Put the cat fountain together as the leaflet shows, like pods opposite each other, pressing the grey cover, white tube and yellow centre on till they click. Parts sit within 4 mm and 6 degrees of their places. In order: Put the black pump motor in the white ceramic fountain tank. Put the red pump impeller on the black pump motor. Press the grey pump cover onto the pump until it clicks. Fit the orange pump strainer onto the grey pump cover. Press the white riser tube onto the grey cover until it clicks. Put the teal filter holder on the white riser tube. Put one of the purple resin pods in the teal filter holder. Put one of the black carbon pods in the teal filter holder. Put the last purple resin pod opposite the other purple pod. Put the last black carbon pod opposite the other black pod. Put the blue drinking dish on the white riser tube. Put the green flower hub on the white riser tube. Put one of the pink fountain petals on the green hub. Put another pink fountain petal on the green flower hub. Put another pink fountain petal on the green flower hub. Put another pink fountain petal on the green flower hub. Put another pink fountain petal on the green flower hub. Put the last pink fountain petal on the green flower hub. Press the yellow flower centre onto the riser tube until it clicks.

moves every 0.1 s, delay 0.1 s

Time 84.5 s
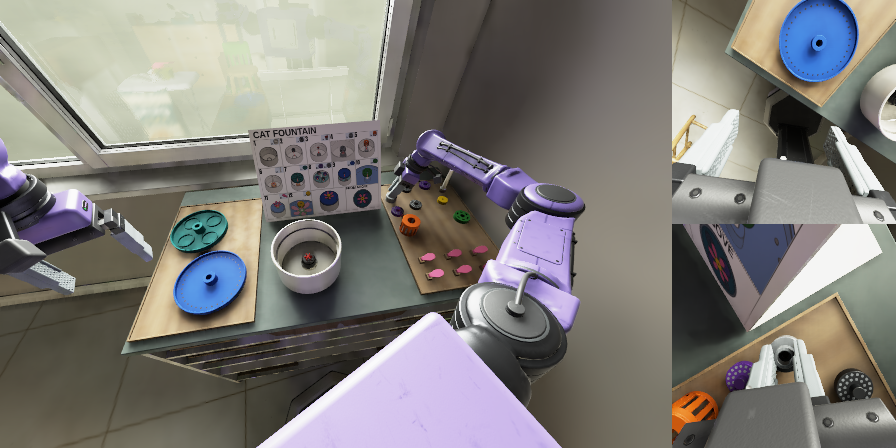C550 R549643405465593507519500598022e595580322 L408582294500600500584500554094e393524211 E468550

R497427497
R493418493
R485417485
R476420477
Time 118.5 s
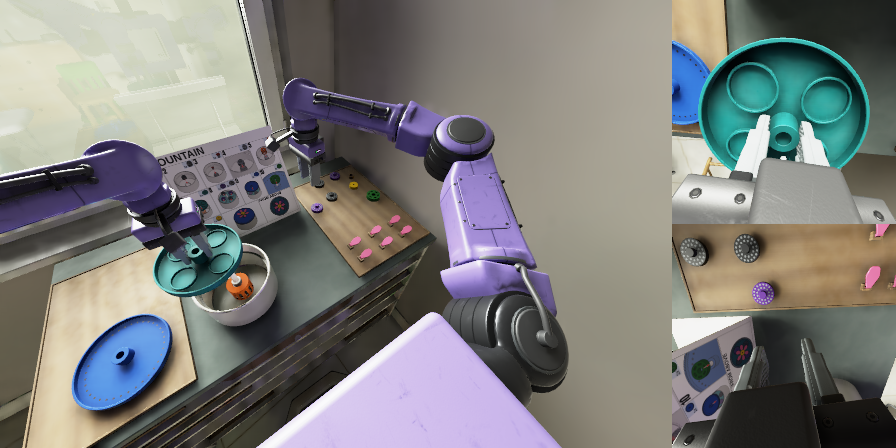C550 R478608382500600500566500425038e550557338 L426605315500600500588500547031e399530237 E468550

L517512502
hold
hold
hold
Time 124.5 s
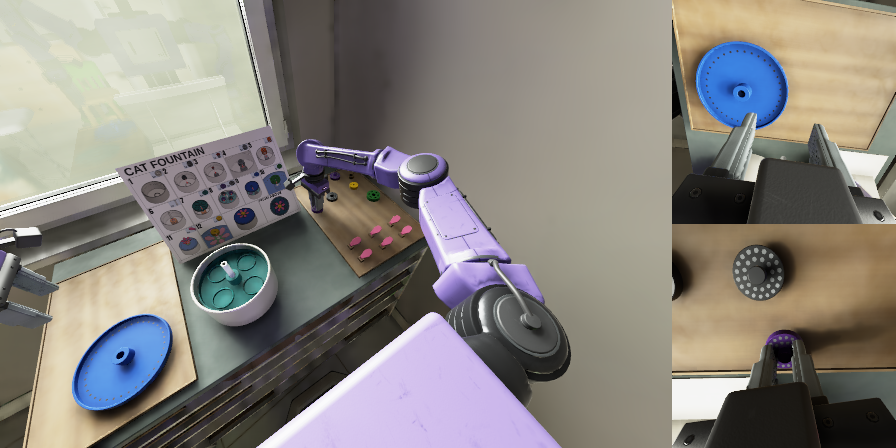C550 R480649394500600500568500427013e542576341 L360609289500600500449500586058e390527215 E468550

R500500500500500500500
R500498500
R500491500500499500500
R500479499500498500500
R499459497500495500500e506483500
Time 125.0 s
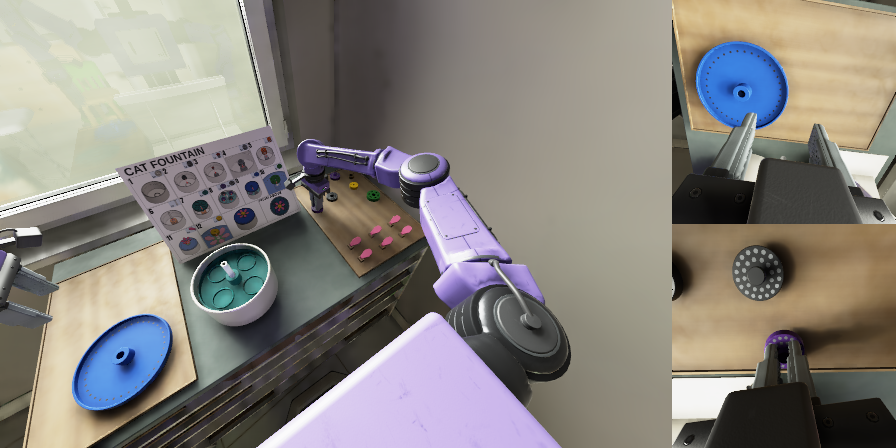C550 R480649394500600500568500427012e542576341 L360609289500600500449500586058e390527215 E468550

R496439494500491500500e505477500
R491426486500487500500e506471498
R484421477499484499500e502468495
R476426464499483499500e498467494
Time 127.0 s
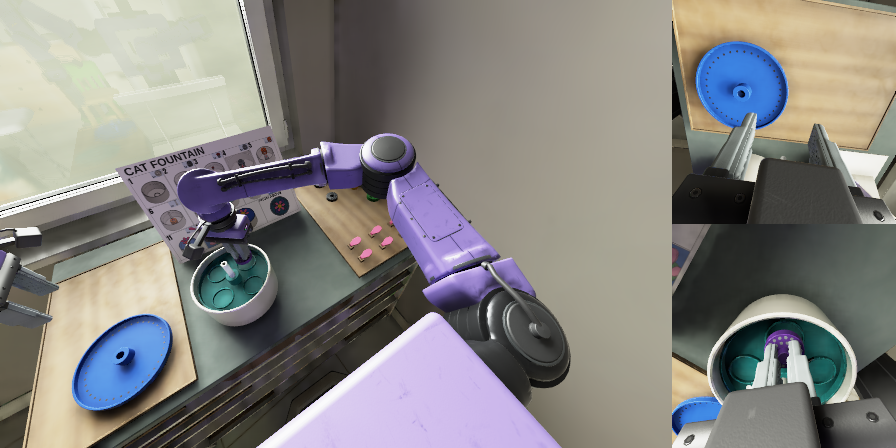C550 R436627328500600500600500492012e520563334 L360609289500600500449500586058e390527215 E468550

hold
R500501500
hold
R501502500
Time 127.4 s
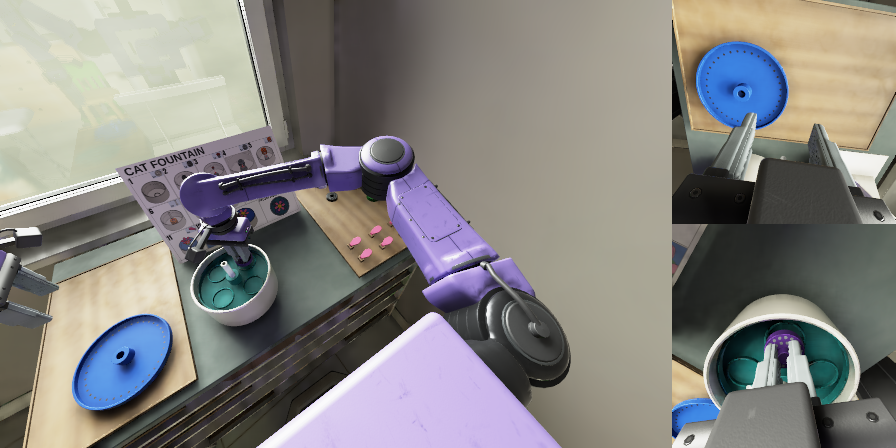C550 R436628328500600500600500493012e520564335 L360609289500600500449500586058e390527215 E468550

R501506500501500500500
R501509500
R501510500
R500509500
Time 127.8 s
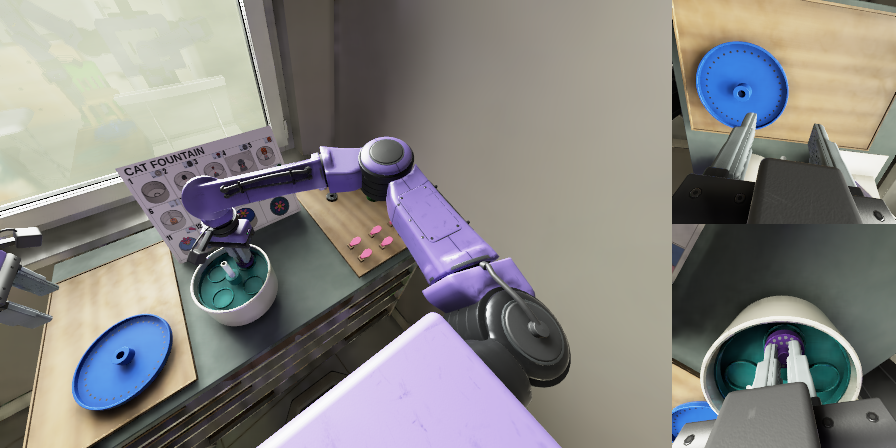C550 R436630328500600500600500493012e519564335 L360609289500600500449500586058e390527215 E468550

R500507500
R500505500
hold
hold
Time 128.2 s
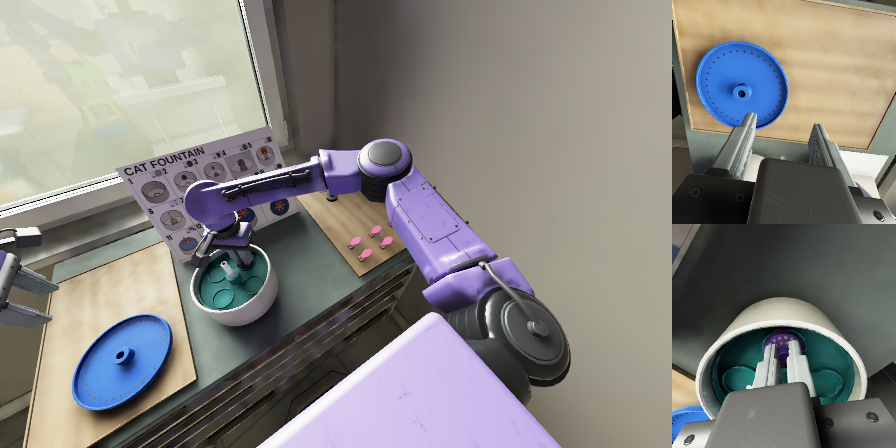C550 R436633328500600501600500493012e519565335 L360609289500600500449500586058e390527215 E468550

hold
R501501500500500500511
hold
hold
R500500500
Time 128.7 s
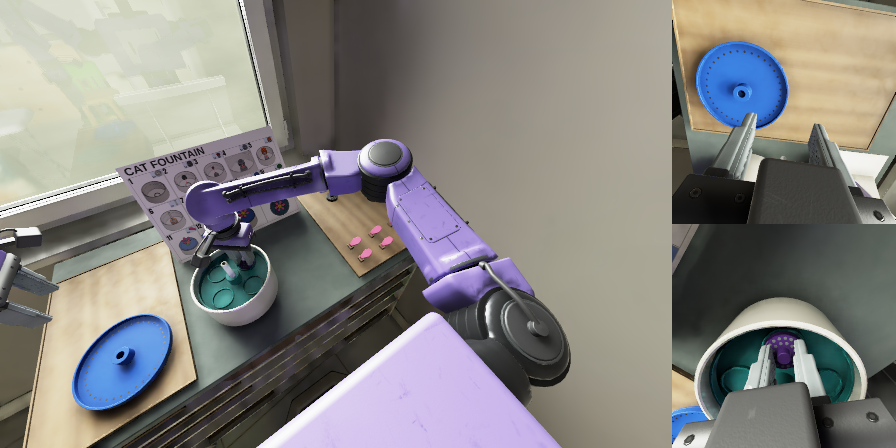C550 R437633328500600501600500493023e519565335 L360609289500600500449500586058e390527215 E468550

R500495500
R500487500e501497500
R500473500e502490499
R500457500e502481497
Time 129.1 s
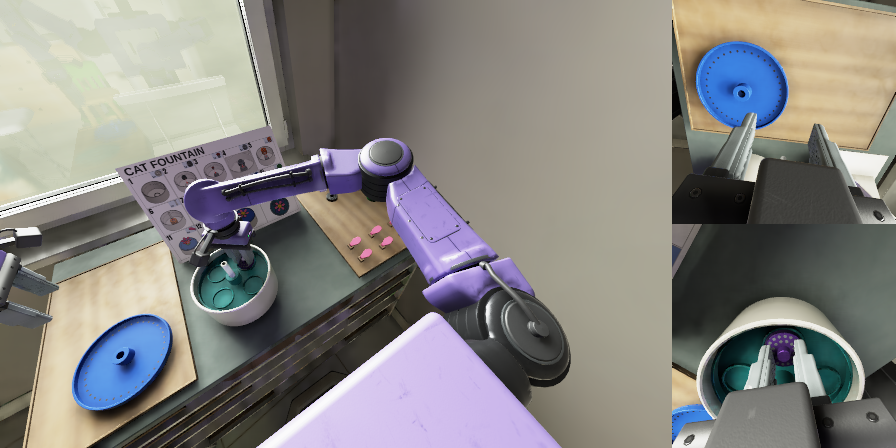C550 R437631328500600501600500493023e520565335 L360609289500600500449500586058e390527215 E468550

R500450500e501475495
R500455499e501477495
R500468499
hold
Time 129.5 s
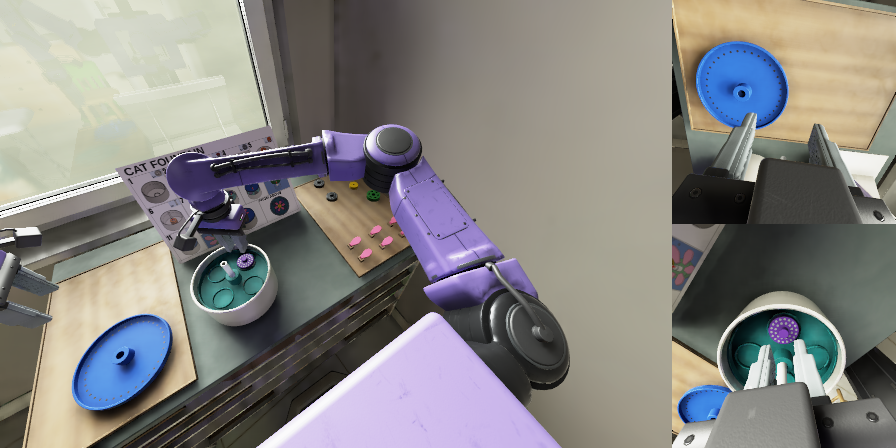C550 R437617328500600501600500493023e520559334 L360608289500600500449500586058e390527215 E468550

hold
R500498500
hold
hold
B500500504
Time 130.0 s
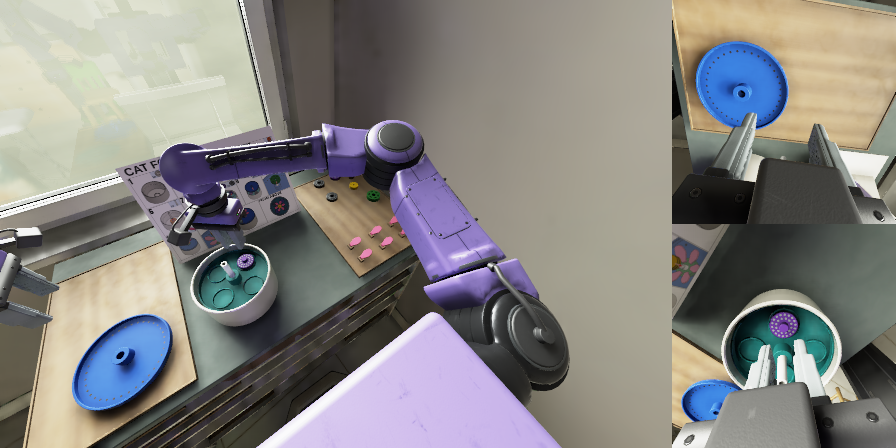C550 R437614328500600501600500493023e520556333 L360609289500600500449500586058e390527215 E468550

B500500514
B500500530
R499500499 L499500498500499500500 B500500546
R498500498 B500500558
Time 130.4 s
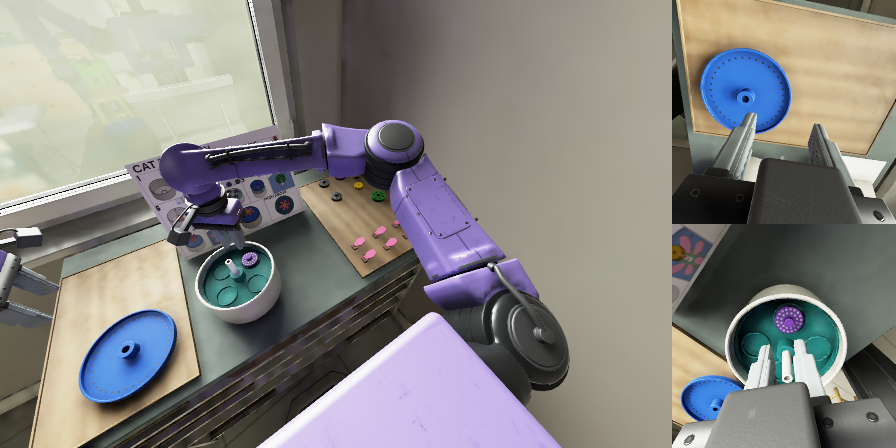C550 R436614328500600500600500493023e520556333 L360609289500600500449500586058e390527215 E467550

L498500497 B500500567
R499500499 B500500572
R500500499 B500500573
B500500571
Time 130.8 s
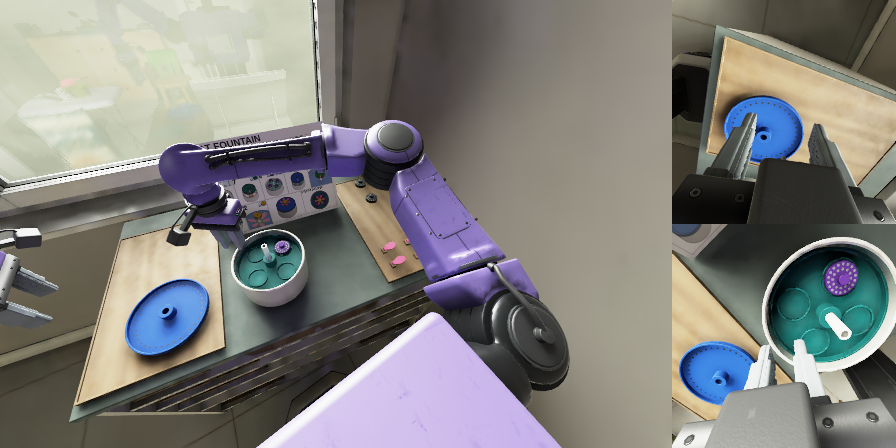C550 R436614328500600501600500493023e520556333 L360609288500600500449500586058e390527215 E468550

B500500565
B500500555
B500500542
L502499501 B500500527
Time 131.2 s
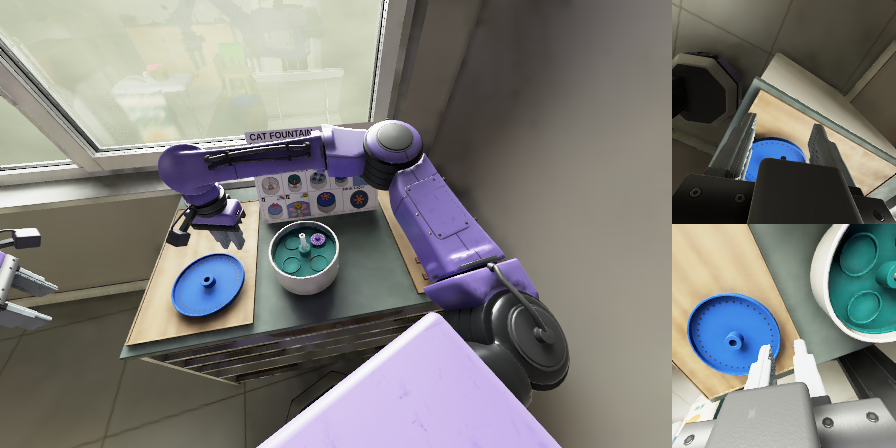C550 R436614328500600501600500493023e520556333 L360609288500600500449500586058e391527215 E468550

R502500502 L502499502 B500500511
L502499503
R502500502499500500500
L501500501
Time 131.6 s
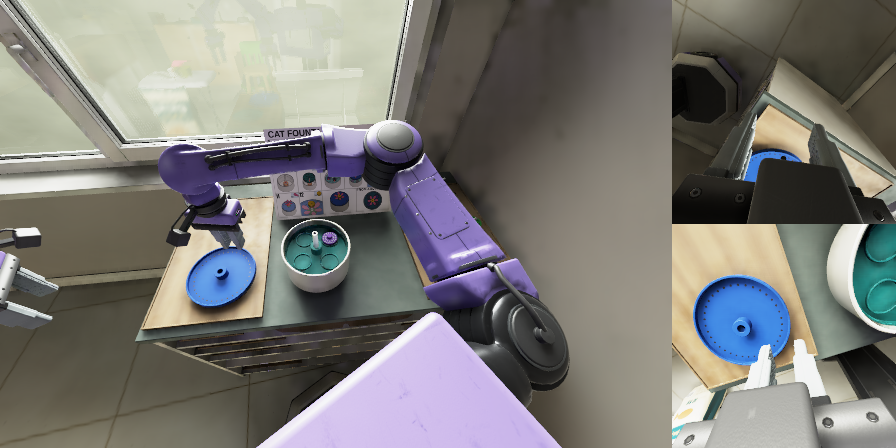C550 R436614328500600501600500493023e520556333 L360609289500600500449500586058e390527215 E468550

hold
hold
hold
hold
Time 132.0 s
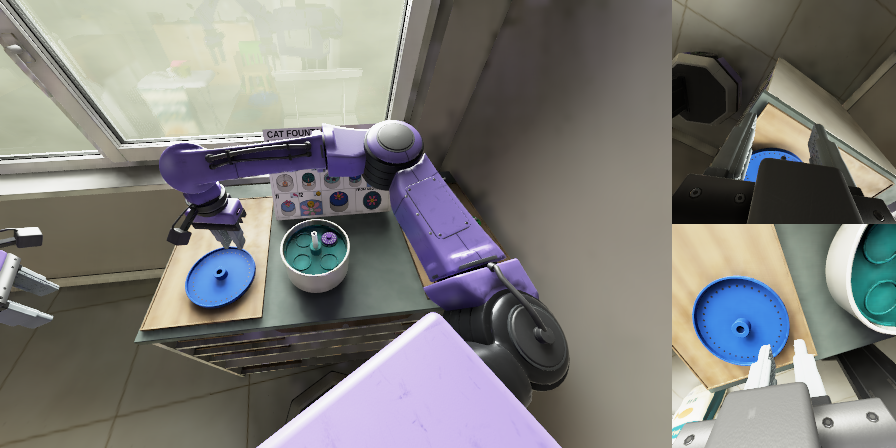C550 R436614328500600500600500493023e520556333 L360609289500600500449500586058e391527216 E468550

R504493502
R510486505500500500503
R527482512
R546484521e546494512
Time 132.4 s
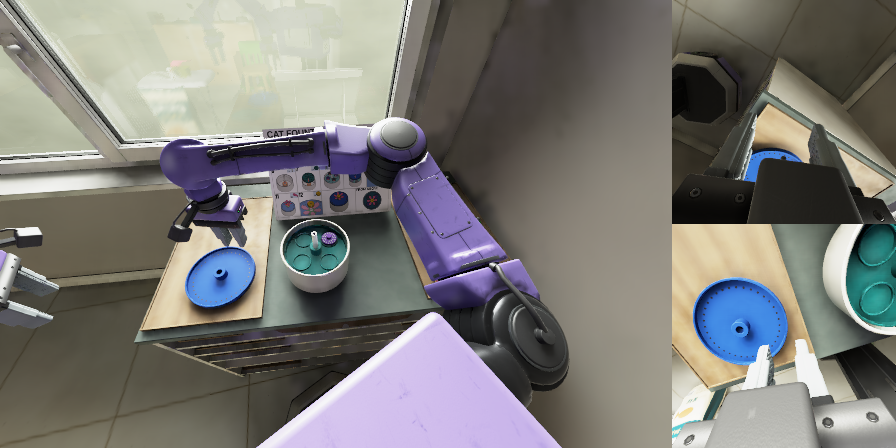C550 R438611329500600500600500493026e521555333 L360609289500600500449500586058e391527215 E468550

R564492529e564501515
R575500534e574509514
R581508537e579513509
R582513537500500499503e578517503
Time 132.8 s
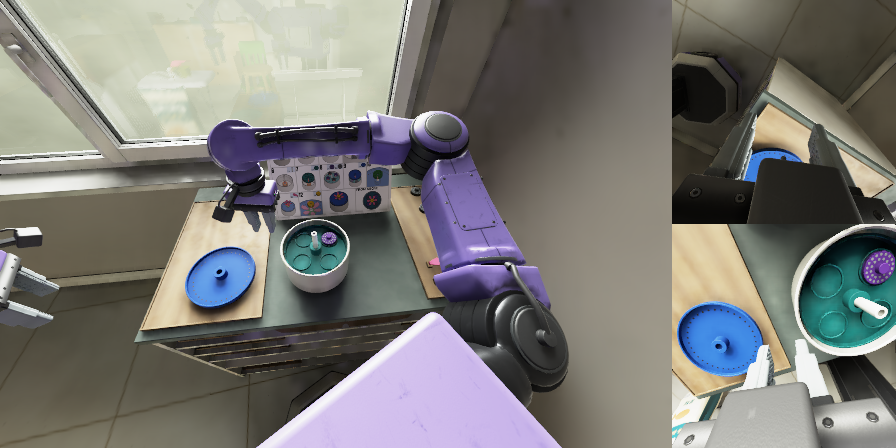C550 R457609338499600500600501493026e538555337 L360609289500600500449500586058e390527215 E468550

R583516537e578519496
R583517537e576520489
R583517537e573521483
R583518537e566523479
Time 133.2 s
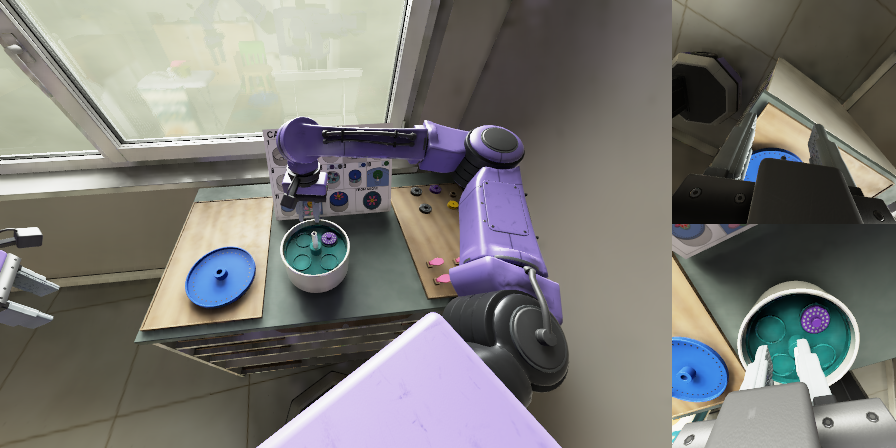C550 R484614350499600500600501493029e564560337 L360609289500600500449500586058e390527215 E468550

R583518537e563523474
R583518537500500499503e557522471
R583518537e551521469
R583518537
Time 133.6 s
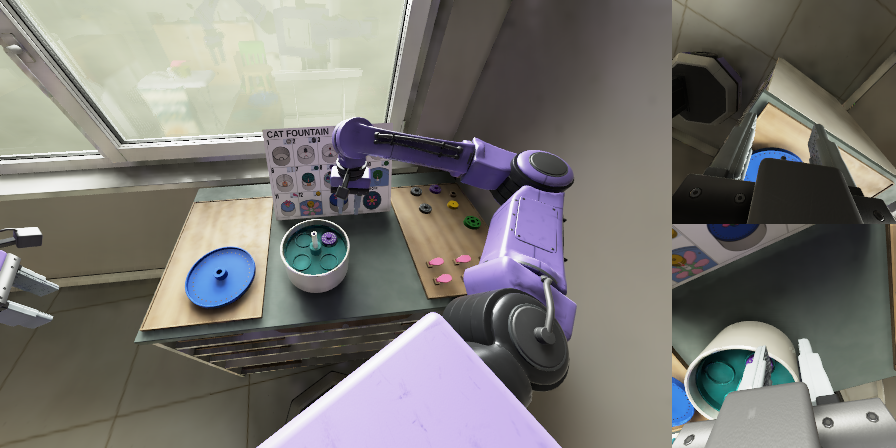C550 R509619361499600500600501493032e585568329 L360609289500600500449500586058e390527215 E468550

R583518537
R583518537
R583518537
R583518537500500499503
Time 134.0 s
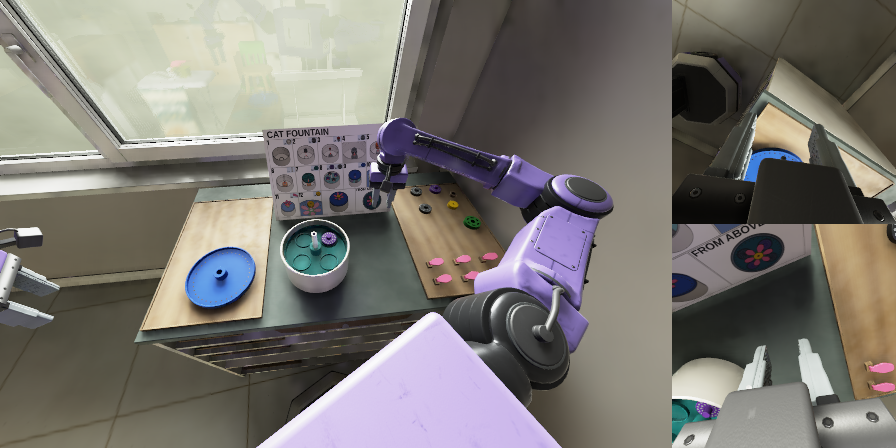C550 R535625373499600500600501493032e598573319 L360609289500600500449500586058e390527215 E468550

R583520537
R582523537500500500503
R579528536
R574534533
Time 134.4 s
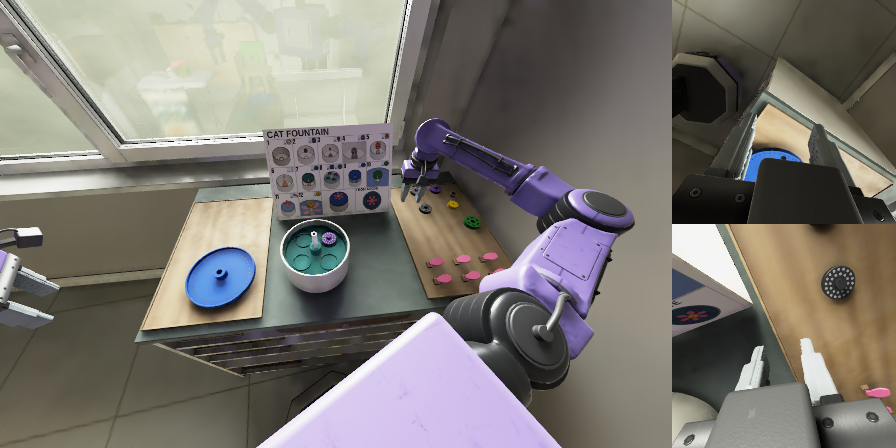C550 R561631385499600499600501493036e604576313 L360609289500600500449500586058e390527215 E468550

R558539526
R540542517
R521538510
R510531505
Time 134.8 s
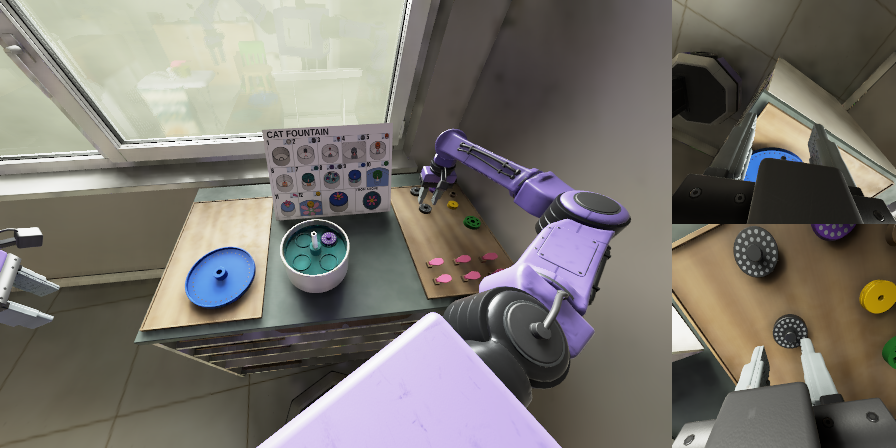C550 R579644393499600499600501493036e603577313 L360609289500600500449500586058e390527215 E468550

R503519502
R501510500
hold
hold
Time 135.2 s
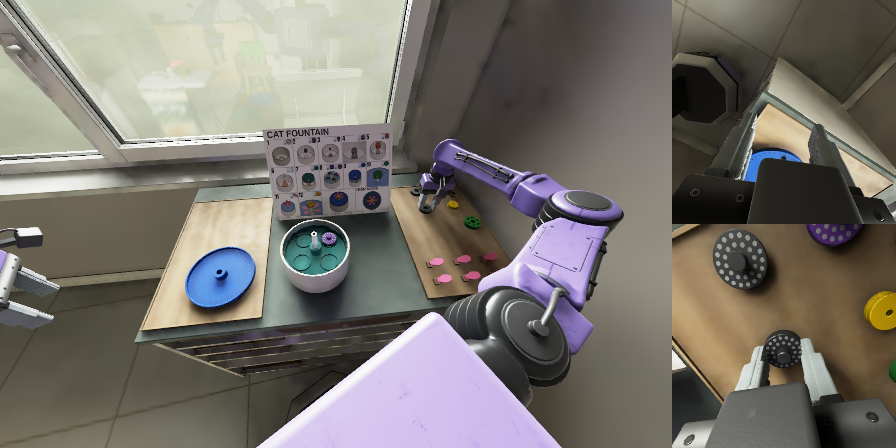C550 R580650394499600500600501493036e602577315 L360609289500600500449500586058e390527215 E468550

hold
hold
R499499501500500499463
hold
hold
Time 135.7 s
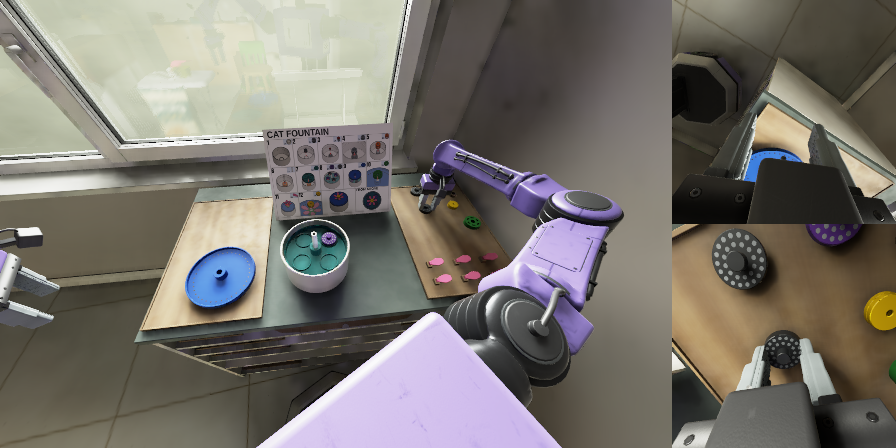C550 R580650394500600500600500493019e602577315 L360609289500600500449500586058e390527215 E468550

R500499500500500500500
R500498500
R499493499
R495487496
R483481488
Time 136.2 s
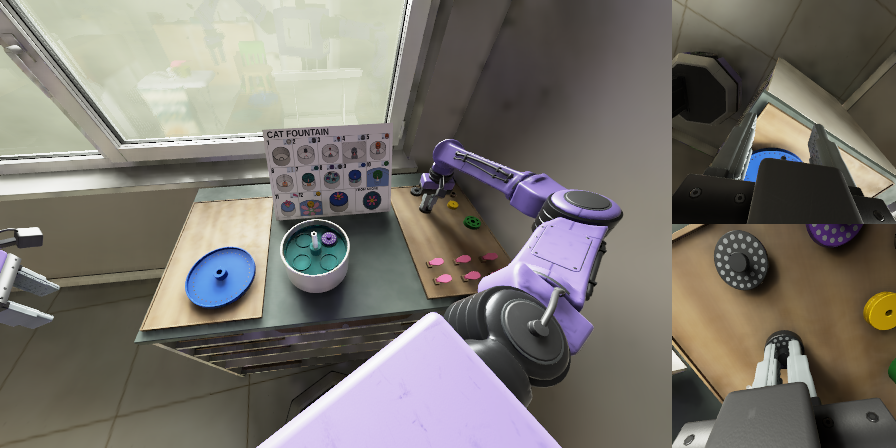C550 R580649394500600500600500493012e602577315 L360609289500600500449500586058e390527215 E468550

R470477477
R456475466
R445473458
R439474454
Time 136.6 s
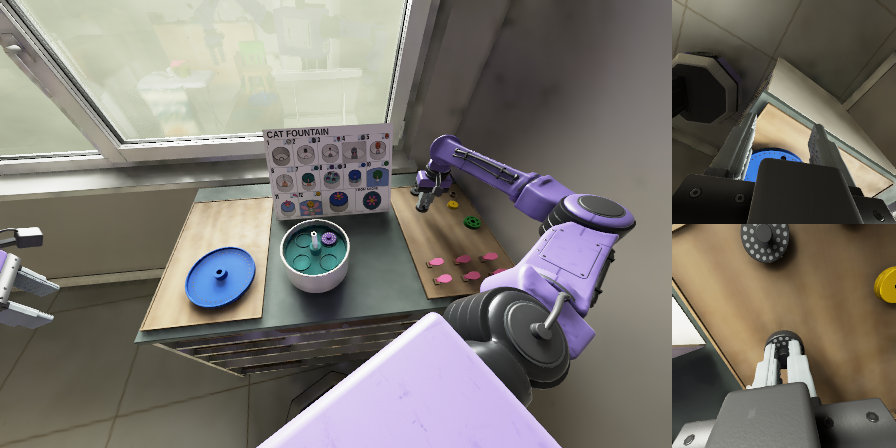C550 R572643388500600500600500493012e605577311 L360609289500600500449500586058e390527215 E468550

R436475452
R435476451
R434477450
R434478450
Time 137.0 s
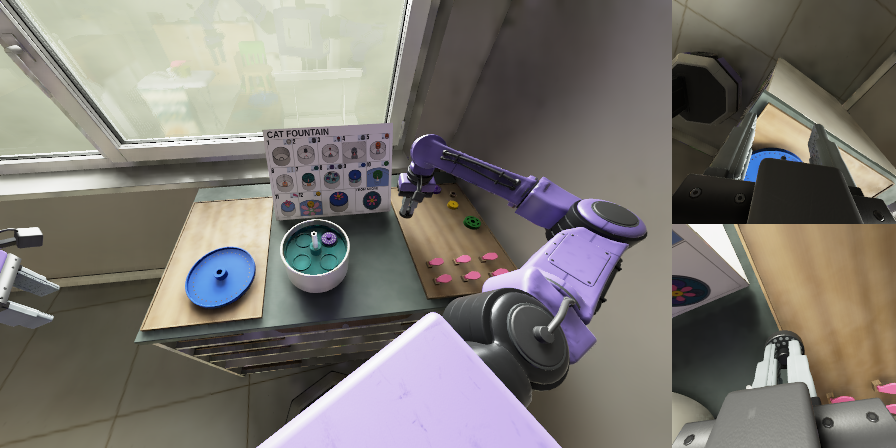C550 R553635374500600501600500493012e607578309 L360609289500600500449500586058e390527215 E468550

R434477450
R434477450
R434478450
R434479450e470488532
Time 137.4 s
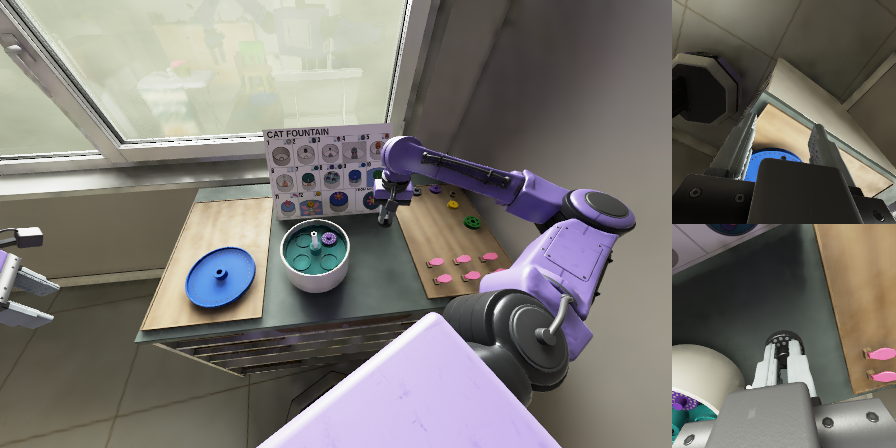C550 R532627358500600501600500493012e603575314 L360609289500600500449500586058e390527215 E468550

R434481449
R434486448
R434493449
R442505455
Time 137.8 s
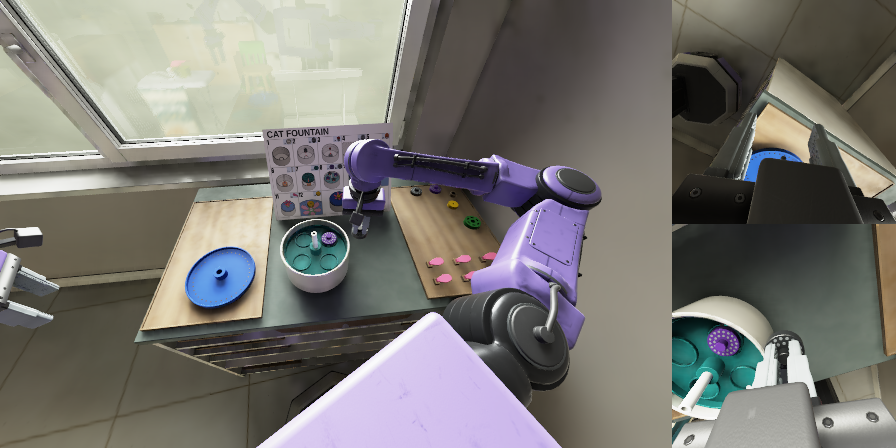C550 R511621343501600501600499493012e592570324 L360609289500600500449500586058e390527215 E468550

R452516463
R468523475e470501516
R482524485e482508510
R492518493
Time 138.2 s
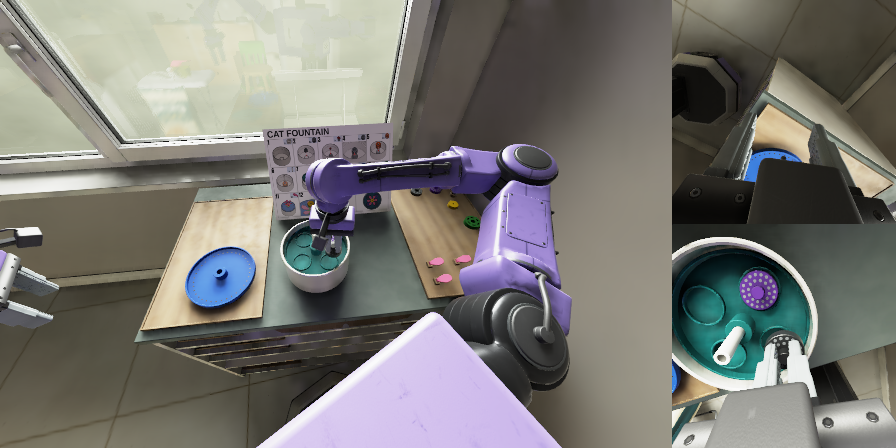C550 R495624330501600500600499493012e578566333 L360609289500600500449500586058e391527215 E468550

R497510497
hold
hold
hold
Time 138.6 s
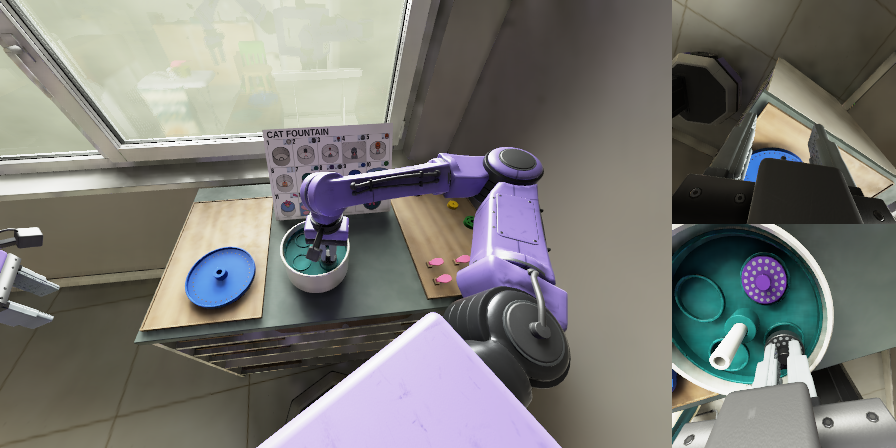C550 R492629328500600500600500493012e576569334 L360609289500600500449500586058e390527215 E468550

hold
R500504500
R500508500501500500500
R500510500
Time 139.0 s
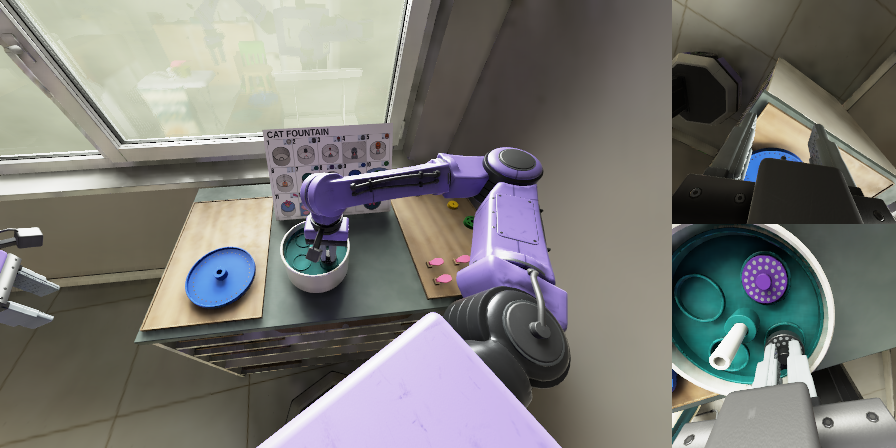C550 R492629328500600500600500493012e576569334 L360609289500600500449500586058e390527215 E468550

R501510499
R501509499
R501507500
R500504500
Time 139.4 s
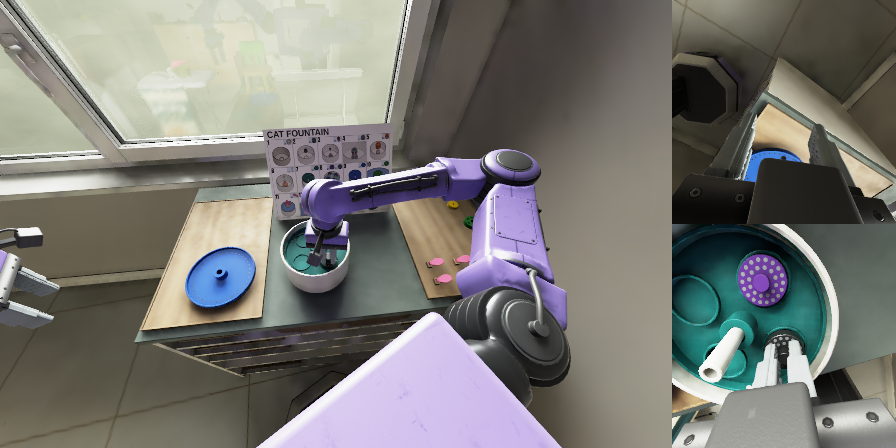C550 R493632328500600501600500493012e576570334 L360609289500600500449500586058e390527215 E468550

hold
hold
hold
R500500500500500500511
hold
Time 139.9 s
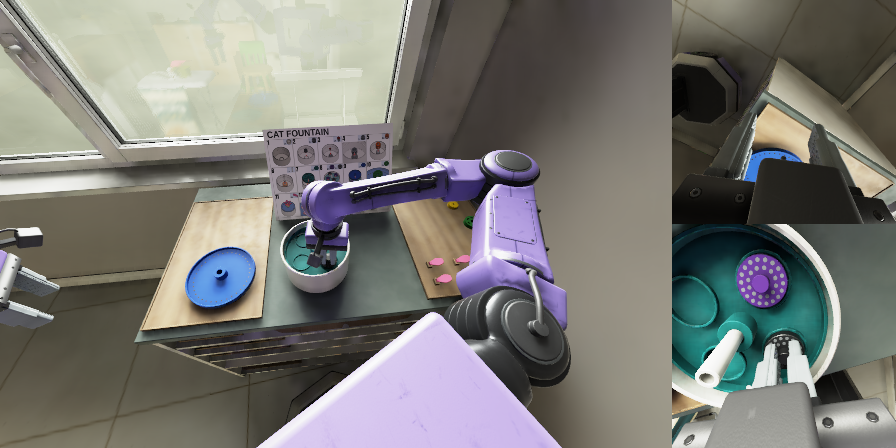C550 R493633328500600501600500493012e576570334 L360609289500600500449500586058e390527215 E468550

hold
hold
R500495500
R500487500
R503472502501500500500
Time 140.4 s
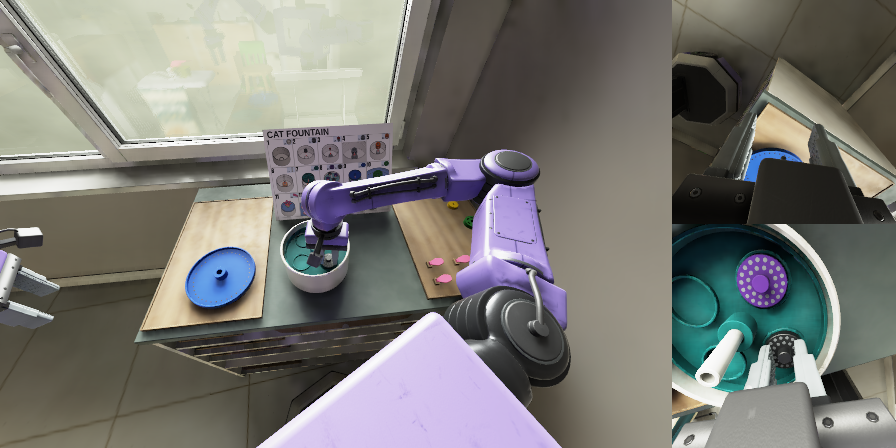C550 R492633328500600501600500493023e576570334 L360609289500600500449500586058e390527215 E468550

R507454506502500500500
R517446515503500500503e517485489
R529447526503500500500e527492484
R543460538503500499500
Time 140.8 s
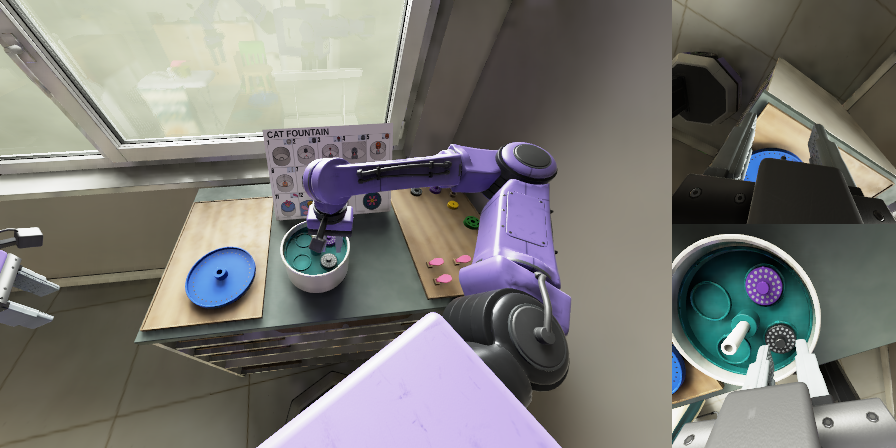C550 R495619331500600503600500493026e579566333 L360609289500600500449500586058e391527215 E468550

R554476549503500499500
R562493555503500499503
R565507557503500499500
R566516558503500499500
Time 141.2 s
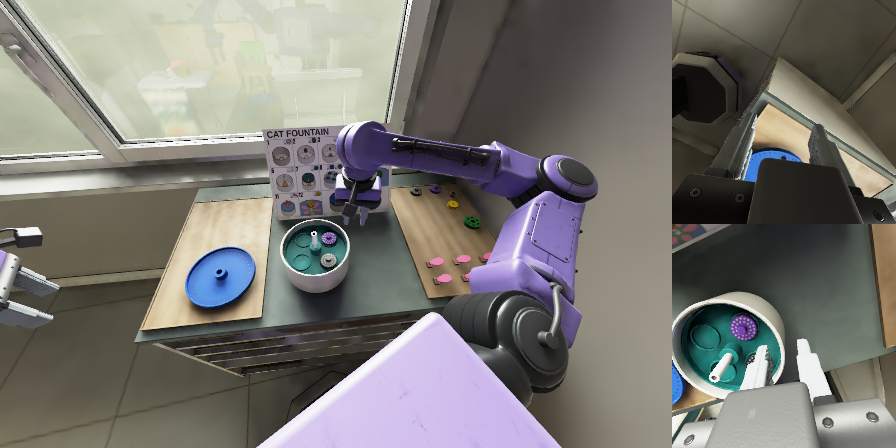C550 R512611346500600506600501493029e591567325 L360609289500600500449500586058e390527215 E468550

R566520558504500499500
R566522558
R567523557504500499500
R567524557504501499503
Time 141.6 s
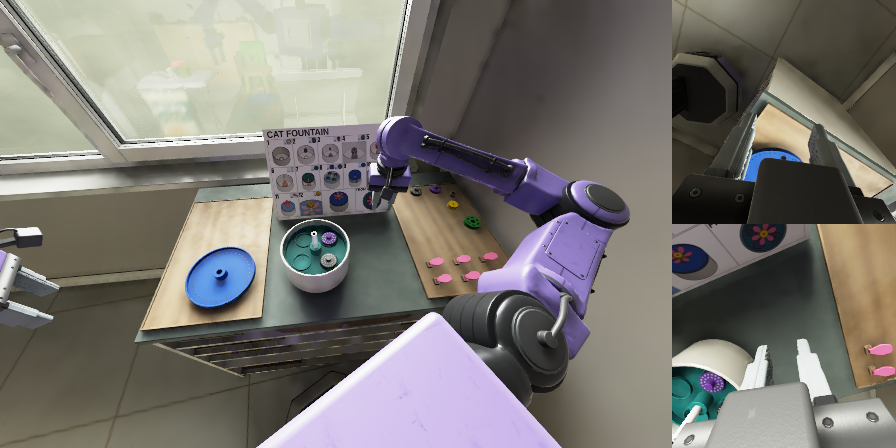C550 R532617365500600509600501494029e602573316 L360609289500600500449500586058e390527215 E468550

R567524557
R567524558504500499503
R567523558504500499500
R567524558504500499500
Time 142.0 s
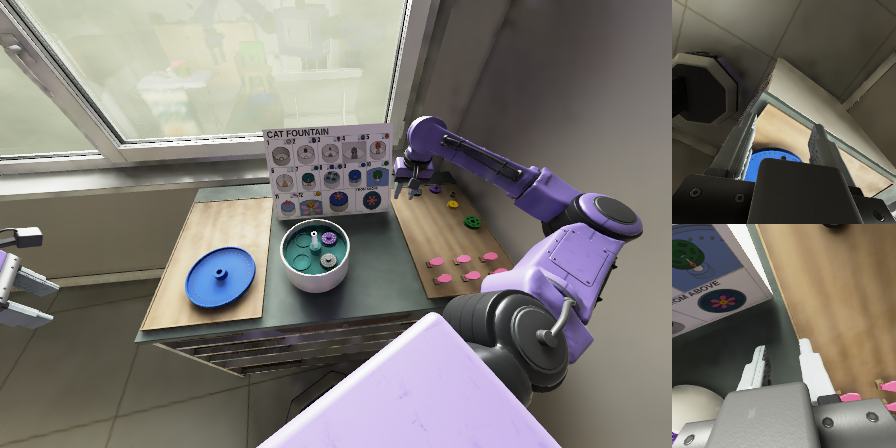C550 R553624383500599513600501493034e605576311 L360609289500600500449500586058e390527215 E468550

R567523558
R566524557503500499500
R566524557504500499500
R565525556504500499503
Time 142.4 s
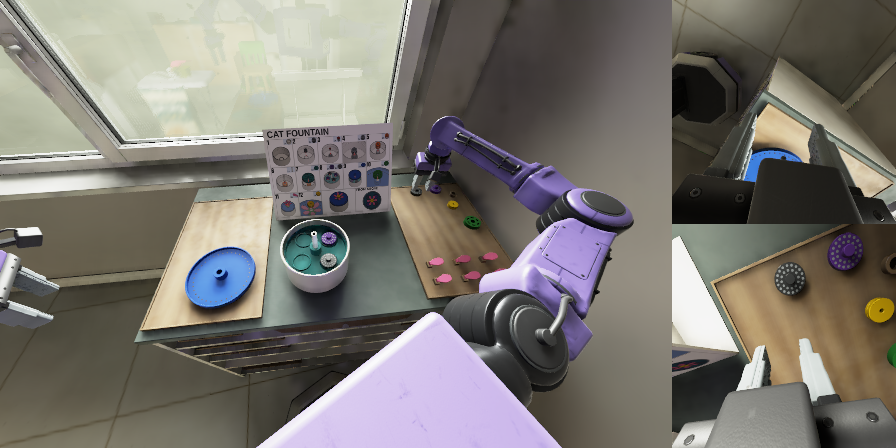C550 R573632401500599515600501493034e603576313 L360609289500600500449500586058e390527215 E468550

R563526555504500498500e468500533
R555527548505500498500e465505533
R541528536505500498500
R527528523
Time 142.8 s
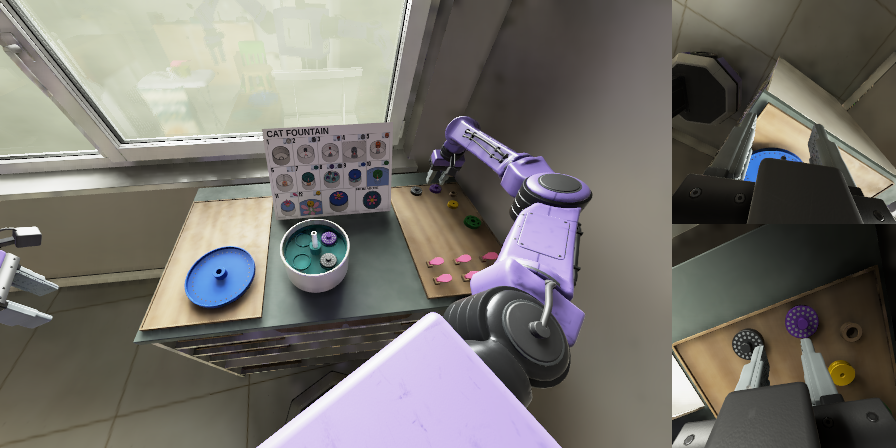C550 R592640417500598518600501493037e594574323 L360608289500600500449500586058e390527215 E468550

R514526512
R507520505
R503513502
hold
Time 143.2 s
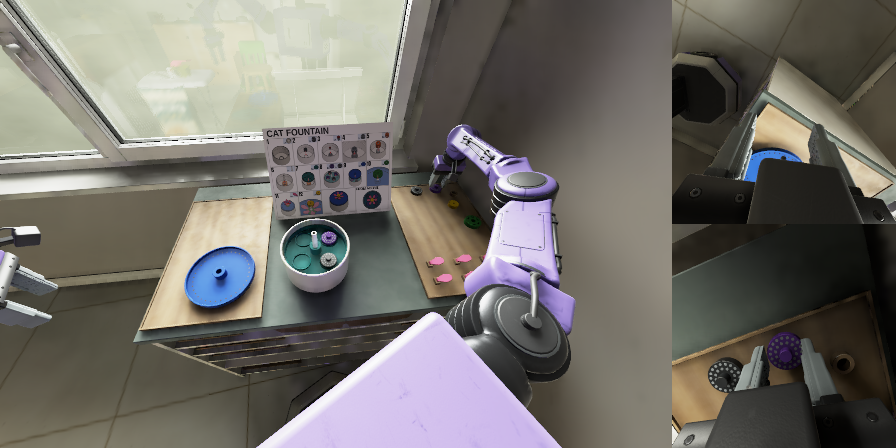C550 R597647422501598520600500493037e587577328 L360608289500600500449500586058e391527215 E468550

hold
hold
hold
R500500500501500500463
hold
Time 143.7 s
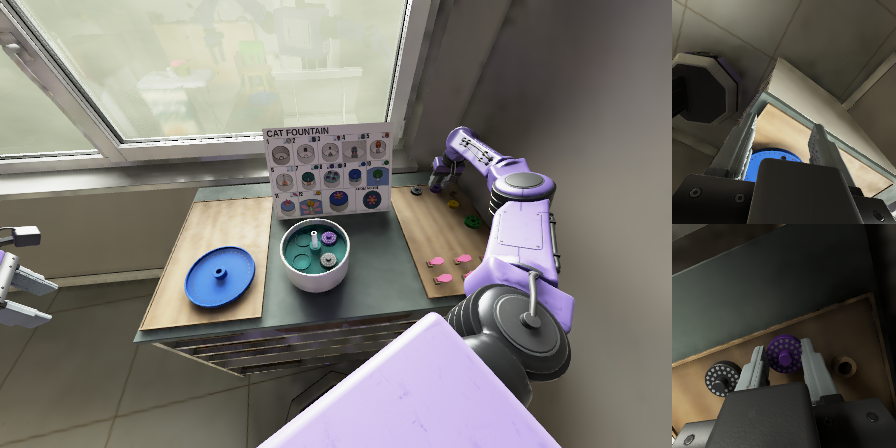C550 R597648422502598520600500493037e587578329 L360608289500600500449500586058e391527215 E468550

hold
hold
R499496499
R498489498
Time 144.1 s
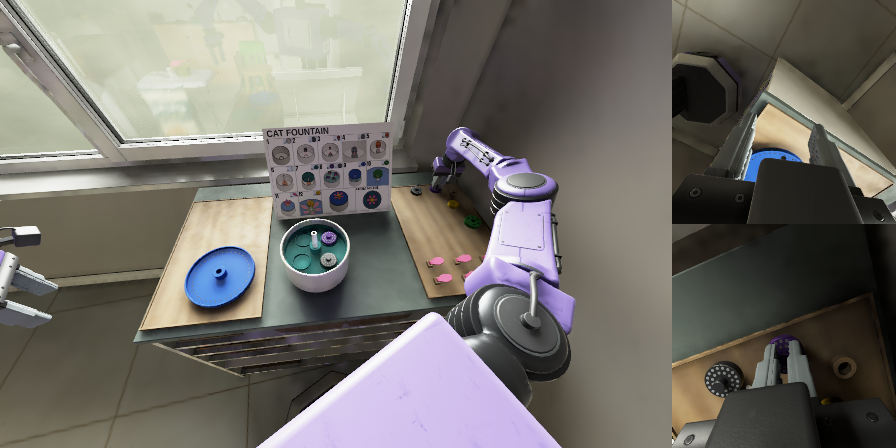C550 R597648422502598521600500493012e587578328 L360608289500600500449500586058e391527215 E468550

R491479492
R478468483
R463462472
R450459462
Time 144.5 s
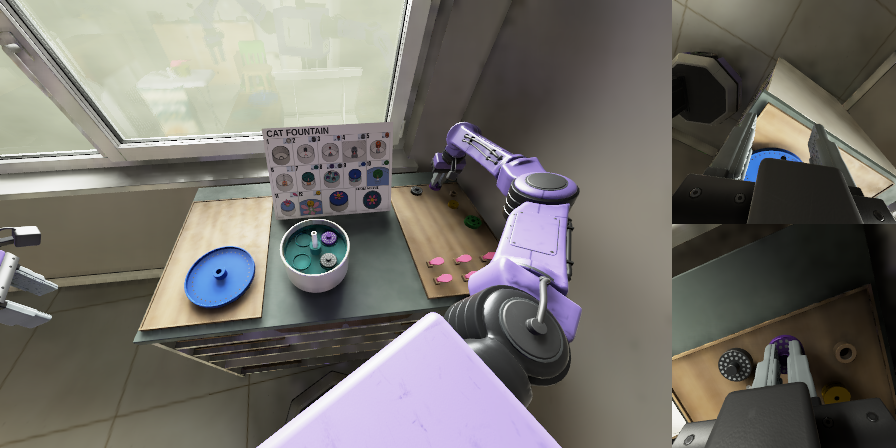C550 R593641419502598521600500493012e591576325 L360608289500600500449500586058e390527215 E468550

R442460455499500500500
R437462452
R435464451
R434465450
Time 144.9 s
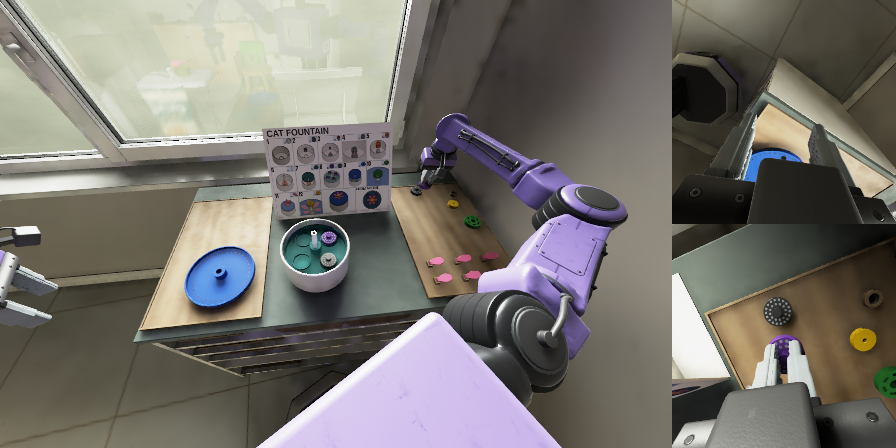C550 R575629405502598522600500493012e602575315 L360608289500600500449500586058e390527215 E468550

R435466450
R434466449
R434466449
R434466449
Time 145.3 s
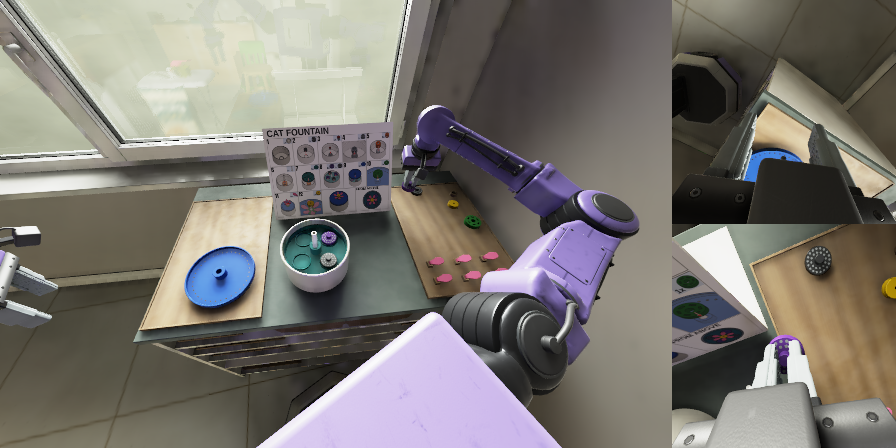C550 R554618390502598522600500493012e604576312 L360608289500600500449500586058e391527215 E468550

R434467450
R434467450
R434467449e478481523
R434467449e472479526
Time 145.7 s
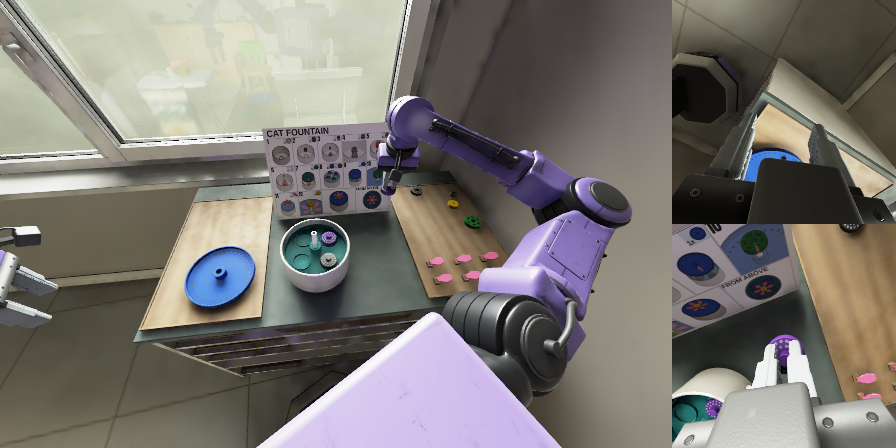C550 R533607374502598522600500493012e601572316 L360608289500600500449500586058e391527215 E468550

R434467449
R433467449
R433467449
R433468448
